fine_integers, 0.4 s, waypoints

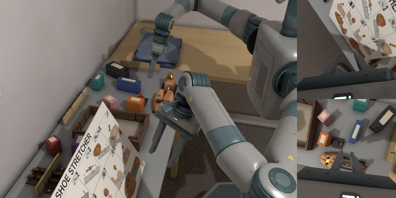R 513 -319 126, 21 2 -98, -16 -99 -6, 31. L 503 312 192, 30 5 -95, 75 -63 20, 60. Base. Camera 582 1069 905, -4 -83 -55, -100 3 2
51291,-31929,12606,-30752,2538,-3203,3062,50275,31209,19181,27282,13062,4469,6013,0,0,0

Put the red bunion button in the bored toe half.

55681,-28492,10179,-30741,-2360,-4553,3062,50236,31217,19147,27285,13062,4464,6013,5,-2,0
